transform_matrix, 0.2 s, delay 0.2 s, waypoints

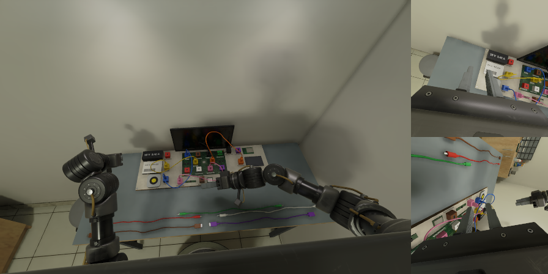R 404 -34 125, 11 88 -47, -34 48 81, 29. L 509 331 226, 58 5 -81, 8 -100 0, 29. Base. Head -5 52. Camera 125 -7 826, 61 -5 -79, -9 -100 0
right matrix: -0.934 -0.340 0.108 0.404 -0.072 0.477 0.876 -0.034 -0.350 0.811 -0.470 0.125; gripper: 0.029
left matrix: 0.808 0.077 0.584 0.509 0.060 -0.997 0.048 0.331 0.586 -0.003 -0.810 0.226; gripper: 0.029
base: 0.000 0.000 0.000
head: -0.086 0.906

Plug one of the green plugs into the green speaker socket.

right matrix: -0.489 -0.872 -0.016 0.357 -0.465 0.245 0.850 0.001 -0.738 0.423 -0.526 0.095
left matrix: 0.808 0.077 0.584 0.509 0.060 -0.997 0.047 0.331 0.586 -0.003 -0.810 0.225
base: 0.000 0.000 0.001
head: -0.075 0.903
